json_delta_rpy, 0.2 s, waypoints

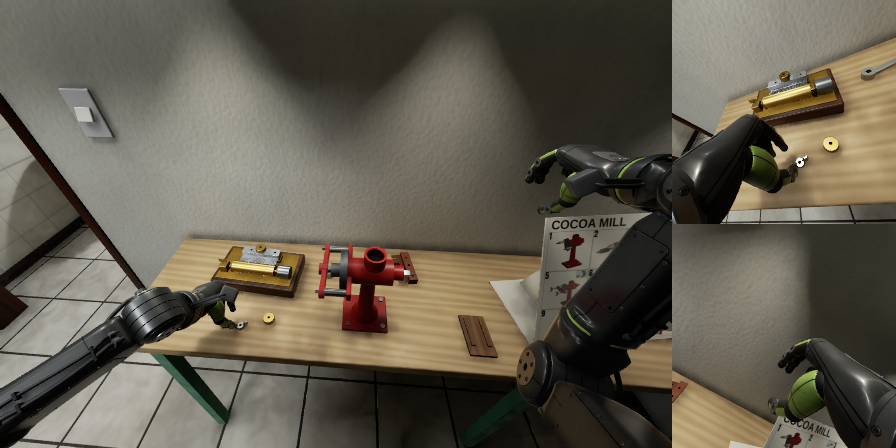R 531 -328 349, 47 0 -88, 88 0 47, 46, tips 15 16 124, 24 77 126, 6 77 125, -10 40 66, -21 39 60. L 420 271 60, 5 -19 -98, -96 -28 0, 15, tips 15 -26 124, 15 -67 125, 6 -44 74, -10 -40 66, -22 -39 60. Base. Head 4 40. Camera 107 7 605, 77 6 -64, 7 -100 0

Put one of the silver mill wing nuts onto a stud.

{"right": {"position": {"x": -0.1, "y": 0.0, "z": 0.0}, "rotation": {"roll": -0.2, "pitch": -0.1, "yaw": -0.3}, "thumb": {"thumb_x": -0.1, "thumb_y": -0.6, "thumb_z": 0.1}, "index": {"index_x": 0.0, "index_y": -0.2, "index_z": 0.0}, "middle": {"middle_x": 0.0, "middle_y": 0.3, "middle_z": -0.1}, "ring": {"ring_x": -0.1, "ring_y": 0.9, "ring_z": -0.6}, "little": {"little_x": -0.1, "little_y": 0.1, "little_z": -0.7}}, "left": {"position": {"x": -5.1, "y": 1.2, "z": -21.8}, "rotation": {"roll": 0.0, "pitch": 0.1, "yaw": 3.5}, "thumb": {"thumb_x": -0.1, "thumb_y": -0.4, "thumb_z": -0.3}, "index": {"index_x": -0.2, "index_y": -0.4, "index_z": 0.0}, "middle": {"middle_x": -0.2, "middle_y": -0.1, "middle_z": -1.3}, "ring": {"ring_x": -0.1, "ring_y": -0.1, "ring_z": -0.6}, "little": {"little_x": 0.2, "little_y": 0.0, "little_z": 0.1}}, "base": {"forward": 0.0, "left": -0.2, "turn_left": 0.0}}
